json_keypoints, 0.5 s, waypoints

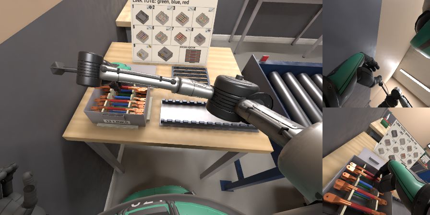R 507 76 106, 12 -3 -99, 95 -27 13, 0, tips 15 36 124, 16 57 125, 7 44 65, -10 41 58, -21 39 53. L 205 245 193, 65 -45 61, -16 -87 -46, 21, tips 15 -29 124, 21 -64 126, 4 -65 125, -12 -65 122, -28 -67 110. Base. Head -10 49. Camera 114 -12 481, 58 -11 -81, -17 -99 2
{"right": {"points": [491.9, 80.0, 224.6, 497.3, 79.0, 104.3, 516.4, 73.5, 106.9], "thumb": [14.9, 36.4, 123.9], "index": [16.2, 56.7, 125.2], "middle": [6.7, 43.9, 64.6], "ring": [-10.0, 40.6, 57.6], "little": [-20.5, 39.0, 53.1]}, "left": {"points": [127.1, 298.9, 118.8, 201.7, 227.4, 183.2, 208.4, 263.0, 202.0], "thumb": [15.1, -28.9, 124.3], "index": [21.0, -64.5, 125.6], "middle": [4.1, -65.0, 125.4], "ring": [-12.4, -65.3, 121.7], "little": [-27.8, -67.4, 109.6]}, "base": [0.0, 0.0, 0.000], "head": [-0.168, 0.850]}

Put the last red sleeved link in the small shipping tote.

{"right": {"points": [492.1, 79.7, 215.9, 497.8, 79.0, 95.6, 516.9, 73.6, 98.2], "thumb": [15.9, 42.6, 121.8], "index": [16.8, 50.8, 122.6], "middle": [6.6, 43.8, 64.8], "ring": [-9.5, 41.1, 57.8], "little": [-19.7, 38.9, 53.3]}, "left": {"points": [127.1, 298.6, 119.0, 201.7, 227.0, 183.2, 208.4, 262.6, 202.2], "thumb": [15.2, -29.0, 124.4], "little": [-27.8, -67.3, 109.6]}}
